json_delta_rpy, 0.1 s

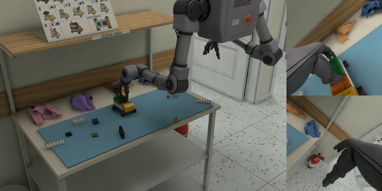R 331 -310 237, 0 0 -100, 100 0 0, 96, tips 15 -12 123, 26 105 124, 5 106 125, -16 106 122, -40 102 103. L 440 330 86, 0 1 -100, -100 3 0, 57, tips 15 -10 124, 24 -82 125, 5 -82 125, -12 -43 55, -27 -37 55. Base. Camera -990 1244 935, 72 -54 -44, -60 -80 -1

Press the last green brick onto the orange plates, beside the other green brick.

{"left": {"grip": 0.44}}
